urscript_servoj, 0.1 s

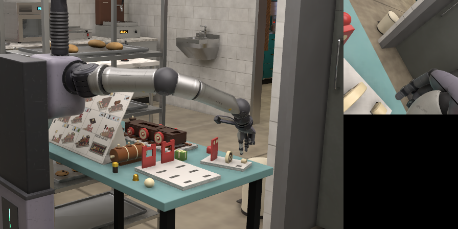R joints 108 67 41 60 -34 -40 -54, 542 -461 61, 0 1 -100, 94 33 0, 19, tips 13 17 105, 12 62 106, 5 37 62, -8 34 55. Torso joints 829. Base. Camera -897 -1678 615, 65 73 -22, 75 -66 2
servoj([1.8928, 1.1680, 0.7182, 1.0467, -0.5939, -0.6976, -0.9511])
rq_move(194)
set_thumb([0.013, 0.017, 0.105])
set_index([0.012, 0.062, 0.106])
set_middle([0.005, 0.037, 0.062])
set_ring([-0.008, 0.034, 0.055])
set_torso([0.829])
set_base([0.000, 0.000, 0.0000])

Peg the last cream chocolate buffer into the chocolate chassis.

servoj([1.8270, 1.1460, 0.7421, 1.0137, -0.5468, -0.6778, -0.9827])
rq_move(196)
set_thumb([0.013, 0.018, 0.105])
set_index([0.012, 0.061, 0.106])
set_base([0.000, 0.000, 0.0001])
